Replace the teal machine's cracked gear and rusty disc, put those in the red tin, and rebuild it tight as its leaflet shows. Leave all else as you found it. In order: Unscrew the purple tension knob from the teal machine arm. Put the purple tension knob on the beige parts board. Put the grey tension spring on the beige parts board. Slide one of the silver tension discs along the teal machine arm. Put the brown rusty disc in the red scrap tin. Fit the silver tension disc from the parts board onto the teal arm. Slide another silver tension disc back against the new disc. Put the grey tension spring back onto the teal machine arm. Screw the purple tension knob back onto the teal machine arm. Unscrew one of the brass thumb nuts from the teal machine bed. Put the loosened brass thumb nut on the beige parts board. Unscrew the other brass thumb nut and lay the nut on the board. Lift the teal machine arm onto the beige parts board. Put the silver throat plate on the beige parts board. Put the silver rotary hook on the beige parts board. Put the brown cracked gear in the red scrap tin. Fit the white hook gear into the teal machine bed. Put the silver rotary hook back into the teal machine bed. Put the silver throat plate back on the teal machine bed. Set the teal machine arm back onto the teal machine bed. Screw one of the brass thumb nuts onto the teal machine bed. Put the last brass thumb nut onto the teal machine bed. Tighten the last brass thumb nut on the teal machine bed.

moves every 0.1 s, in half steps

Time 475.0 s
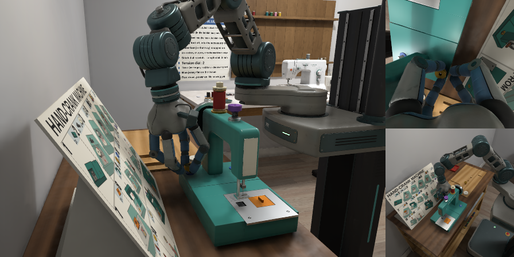C515 R493565408518598506404517522021t500473656i513500650m500513650r471500656e517464455

R500498500500490500500t500507497i501500501m500501501r511497496
Rt500508496i499500500m500499500r513497494
Rt500505498i505500502m500505502r507496497
Rt500503499i506500503m500506503r505496498
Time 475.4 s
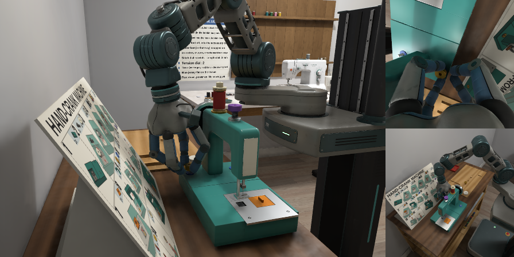C515 R493565408518598506403517519023t500473656i515500651m500515651r471500656e517464454

R498498501500502500500t501506498i503500502m500503502r508496497
R498498501500508500500i499500500m500499500r511496496
R498498504500514500500t501508497i495500498m500495498r513496495
R498496504500518500500t501509496i495500497m500495497r513496494
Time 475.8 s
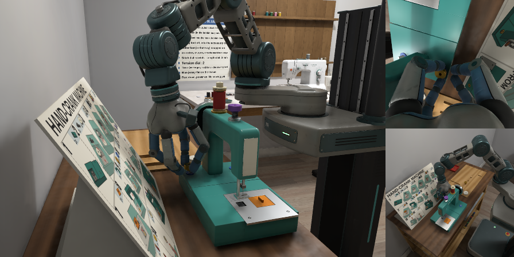C515 R493564408518598505405517526023t500473656i515500652m500515652r472500656e517463455

R498496504500518500500r513495495
Rt501509497r512495495
R498498501500504500500t501508497r512495495
Rt501508497r512495495
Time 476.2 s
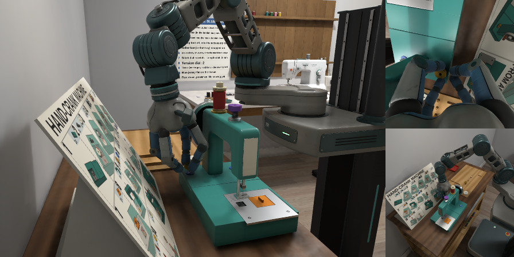C515 R493564409519598504407516533020t500473656i513500650m500513650r472500656e517463456

Rt501504499i505500503m500505503r506495498
R500496500t500501500i510500505m500510505r501497500
R496484501t500502499i509500504m500509504r502497499
R487468503r502497499
